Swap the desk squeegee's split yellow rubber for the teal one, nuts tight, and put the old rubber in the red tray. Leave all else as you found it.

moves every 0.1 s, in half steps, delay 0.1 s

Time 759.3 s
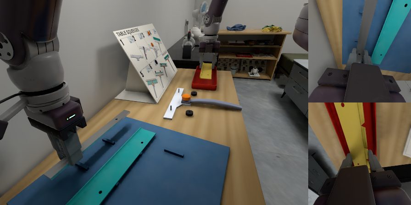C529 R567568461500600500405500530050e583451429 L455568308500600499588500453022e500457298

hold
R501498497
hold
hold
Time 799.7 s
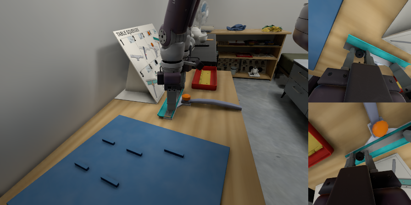C529 R523574408500600500440500420032e550454395 L513576371500600500503501600033e533458341

hold
R501498497500504500500 L502498499500504500500
R501498497500540500500 L501498497500538500500
R501498497500582500495 L501498497501582502495
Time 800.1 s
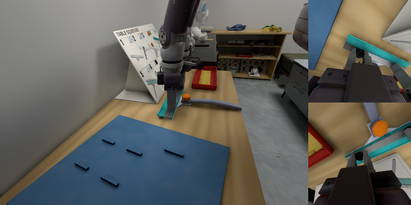C529 R523574408500600500437500422024e550454395 L513576371500600499507501600024e533458341

R501498497500608500500 L502498499501608502500
R502498499502614499500 L502498499500614500500
R501498497502614499500 L502498499500614500500
R501498497502614499500 L501498497498616501500
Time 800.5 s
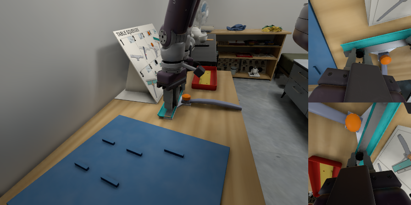C529 R523574408500600500401500488024e550454395 L513576371500600500574500567024e533458341

R501498497500616500500 L501498497498616501500
R501498497500616500500 L501498497498616501500
R501498497500616500500 L502498499501614502500
R501498497500614500500 L500498500501614502500
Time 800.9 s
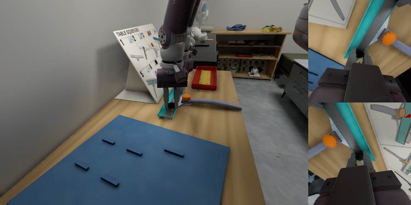C529 R523574408500600500425500566024e550454395 L513576371500600500599500489024e533458341

R501498497500614500500 L500498500501614502500
R499500498499616498500 L500498500501616502500
R499500498499616498500 L502498499501616502500
R501498497502614499500 L501498497501616502500
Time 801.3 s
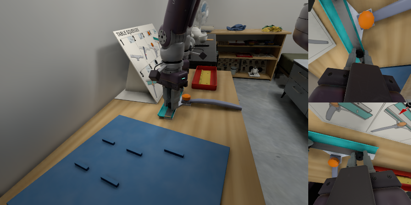C529 R523574408500600500499500600024e550454395 L513576371500600500559500419024e532458341

R501498497502614499500 L499498498501614502500
R501498497500616500500 L500498500501614502500
R502498499500616500500 L502498499501616502500
R502498499502612499500 L502498499501612502500
